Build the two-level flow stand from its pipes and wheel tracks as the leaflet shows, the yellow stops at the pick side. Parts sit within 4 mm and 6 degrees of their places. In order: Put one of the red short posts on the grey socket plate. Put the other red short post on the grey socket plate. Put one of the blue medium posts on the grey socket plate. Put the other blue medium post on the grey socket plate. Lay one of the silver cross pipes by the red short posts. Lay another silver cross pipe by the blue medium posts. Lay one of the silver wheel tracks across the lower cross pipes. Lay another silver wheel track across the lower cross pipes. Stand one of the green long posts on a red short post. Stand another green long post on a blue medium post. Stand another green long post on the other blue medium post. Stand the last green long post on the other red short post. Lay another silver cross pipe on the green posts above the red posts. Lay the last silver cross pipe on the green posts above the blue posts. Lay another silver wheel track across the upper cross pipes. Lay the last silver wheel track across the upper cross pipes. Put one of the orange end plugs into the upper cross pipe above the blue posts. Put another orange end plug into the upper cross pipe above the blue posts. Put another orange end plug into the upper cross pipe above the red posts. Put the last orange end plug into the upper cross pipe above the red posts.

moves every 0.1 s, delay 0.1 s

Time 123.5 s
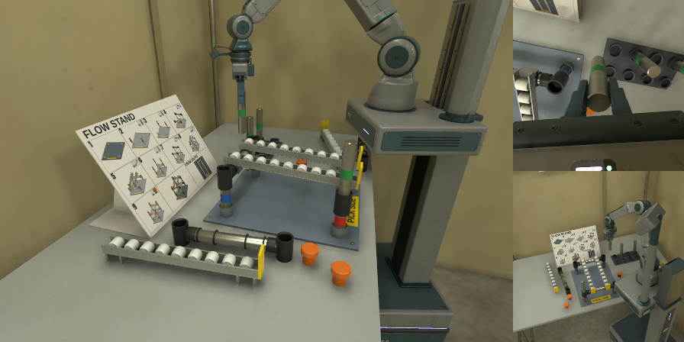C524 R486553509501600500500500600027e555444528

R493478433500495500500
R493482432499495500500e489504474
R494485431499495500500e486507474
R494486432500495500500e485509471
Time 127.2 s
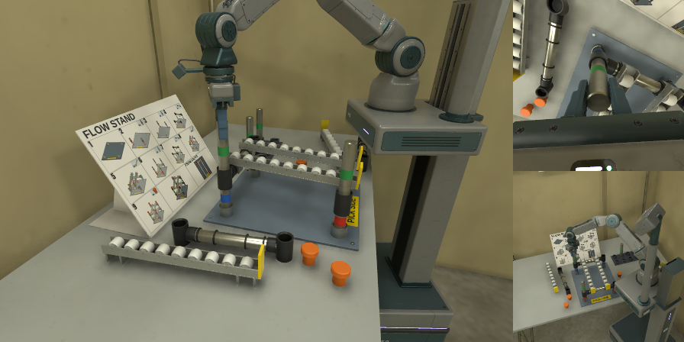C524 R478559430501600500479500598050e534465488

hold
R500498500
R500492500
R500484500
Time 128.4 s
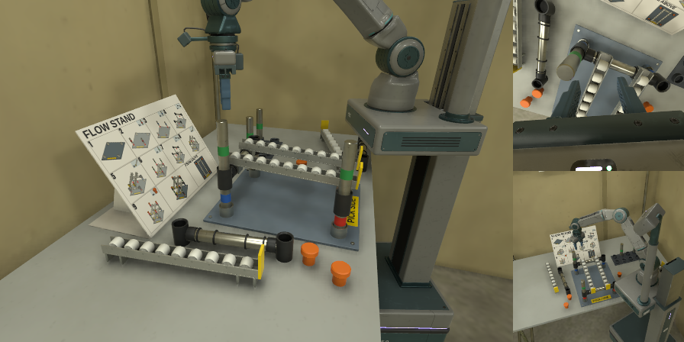C524 R480543449501600500488500599050e543451503

R508517569500509500500e514486535
R508519568500509500500e512490534
R507520568501509500500e511493532
R508520568501509500500
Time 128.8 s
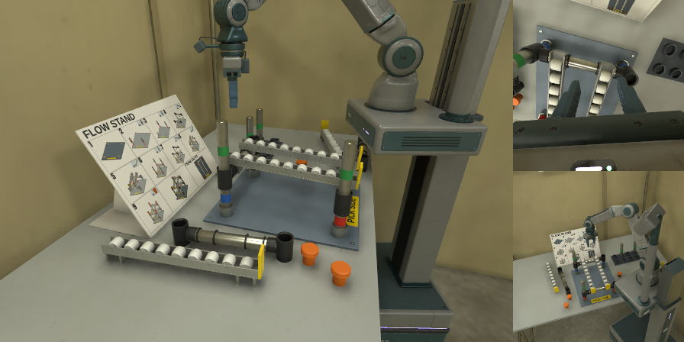C524 R484551477500600500500500600050e549446517

R508520567500509500500
R508520568500509500500
R508520568500509500500
R508520567501509500500
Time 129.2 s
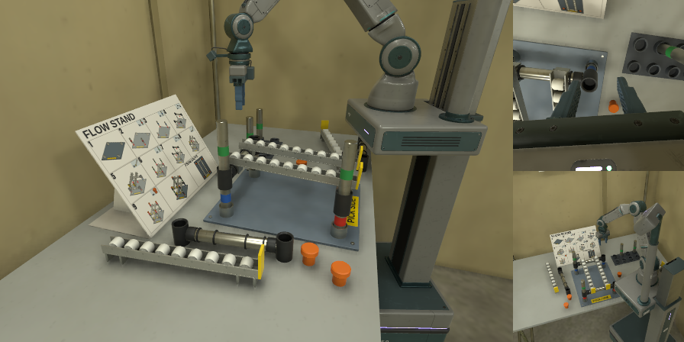C524 R487559504500600500513500599050e553445528

R508520567500509500500e505506530
R508520566500509500500e505509532
R507518562500508500500e504509529
R506515552501507500500e503509524
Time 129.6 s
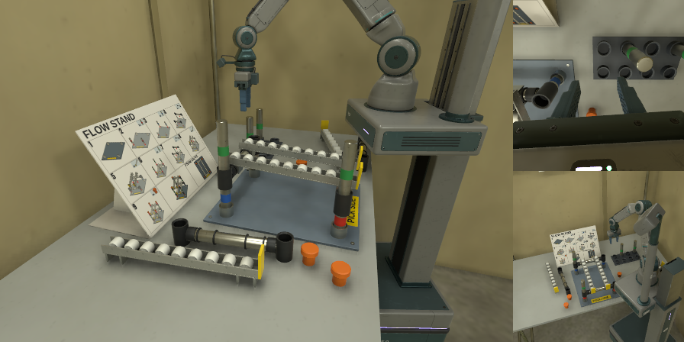C524 R491567530500600499525500597050e555449540

R504510537501505500500e502506517
R503507524
R501503511
R500501503
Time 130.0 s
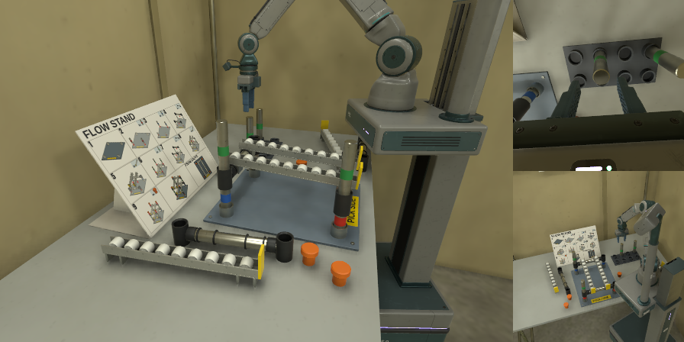C524 R492571544500600500531500595050e555451545

hold
hold
R501508499
R503517498499500500500
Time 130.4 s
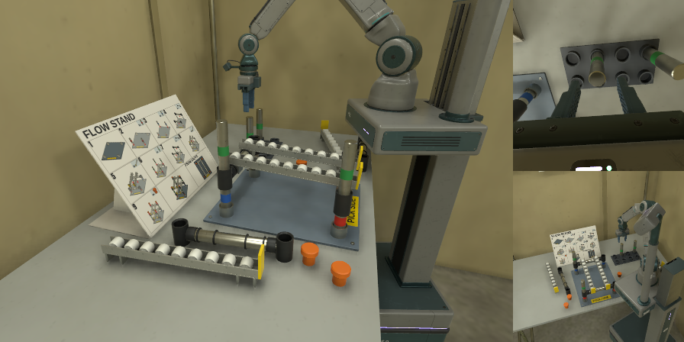C524 R492572544500600500531500595050e555451545

R503531498
R501538500
R500534500
R500523500
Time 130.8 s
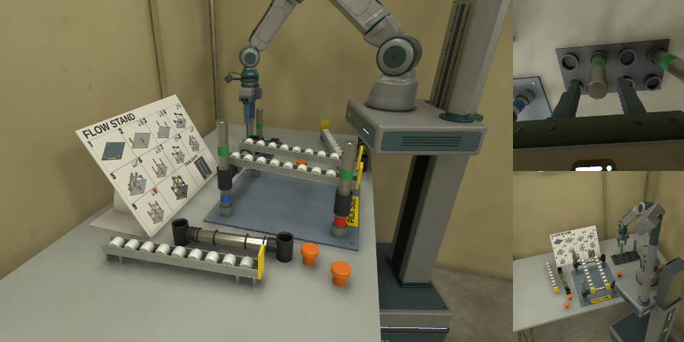C524 R493585544501600499531501595050e548458547

R500510499
hold
hold
R500500501500500500460
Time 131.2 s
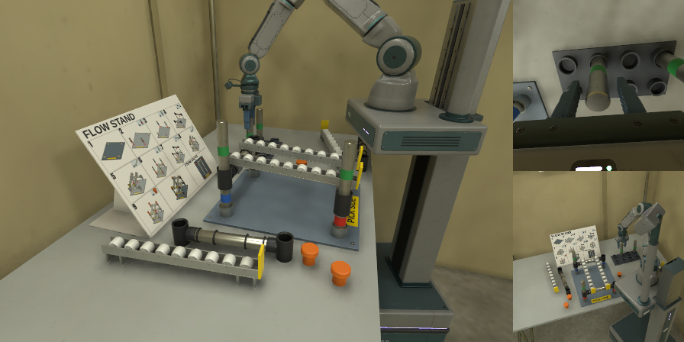C524 R493587543500600499531501595050e547459547

R500500501500500500460
R500500500500500500467
hold
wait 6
R500494500
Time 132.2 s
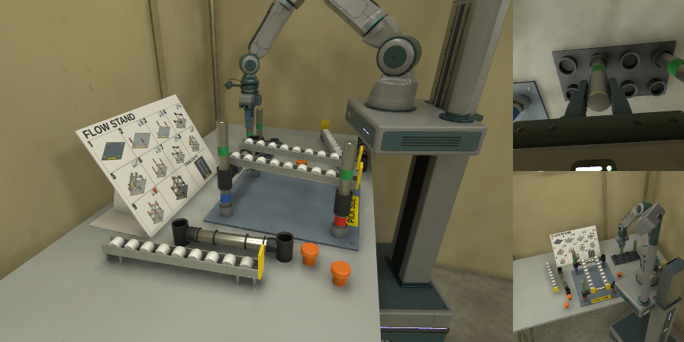C524 R493587544500600499531501595027e547459547

R500486499
R500473497
R501462492500499500500
R501454479500497500500
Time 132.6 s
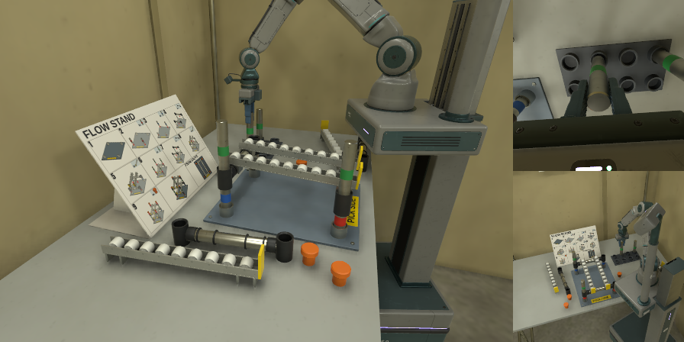C524 R493578542500600499530501595027e551454545

R503452464500495500500e521473480
R504456452500494500500e519475476
R505461448500493500500e516478474
R504465445500492500500e513481473
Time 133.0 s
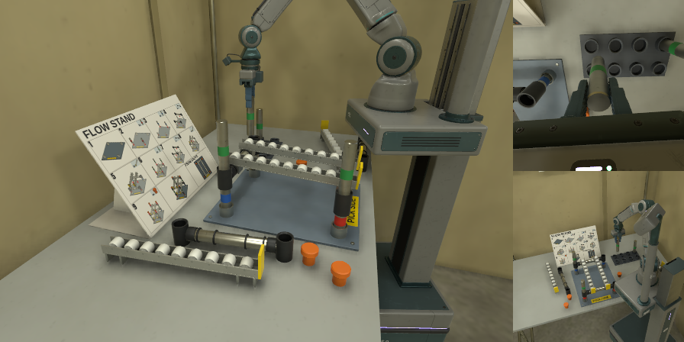C524 R494561526500600500523500597027e559443536

R504467443500492500500e511484474
R504469442500492500500
R505471443500493500500
R504477449500493500500
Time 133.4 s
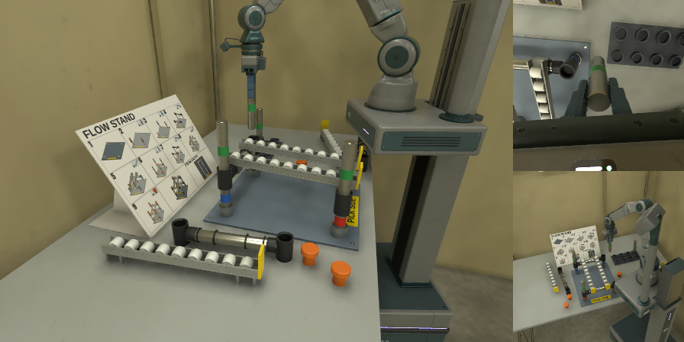C524 R496548503500600500512500599027e563437525

R504484457500494500500
R502494471499496500500
R501501483499498500500
R501504493
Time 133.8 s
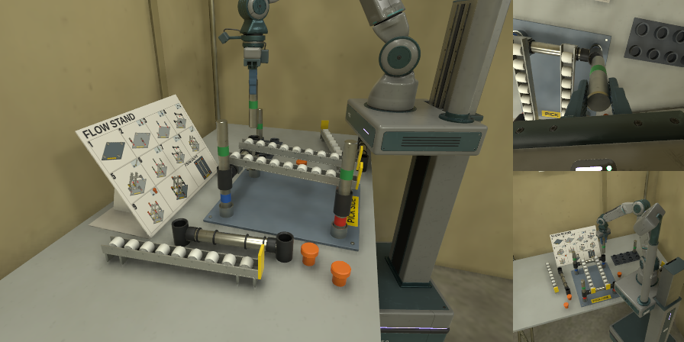C524 R497545490500600500506500600027e563436520

hold
hold
R500499500
hold
R500503500
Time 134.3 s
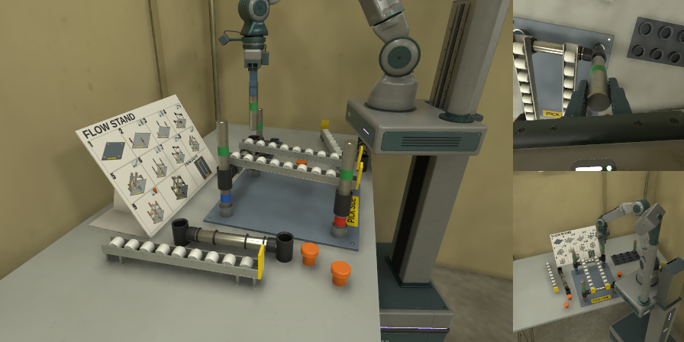C524 R497545489500600500506500600027e563437520

R501509501500499499500
R501515501
R500518500
R501520500
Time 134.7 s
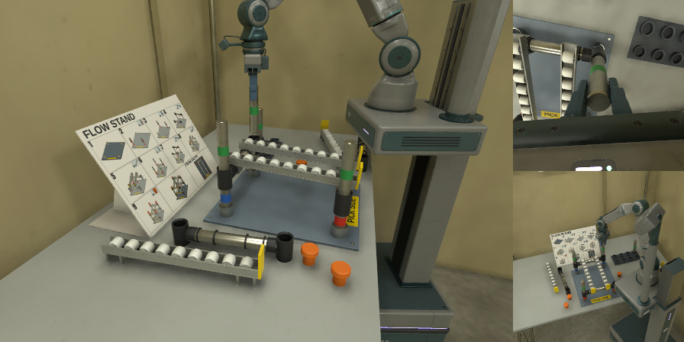C524 R497550489501600500505500600027e560439520

R501522500
R500520500e488509503
R500515500
R500508500
